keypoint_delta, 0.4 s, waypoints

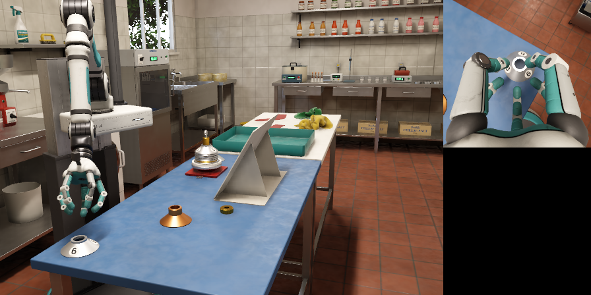R -412 438 1093, 13 76 -64, -69 53 49, 54, tips 0 -35 146, 34 -11 147, 20 28 146, -20 29 147, -33 -11 146. Base. Camera 543, 0 24 97, 100 2 0

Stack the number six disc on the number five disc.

R493502489495502500501498496t500500500i500500500m500500500r500500500l500500500 B500500500
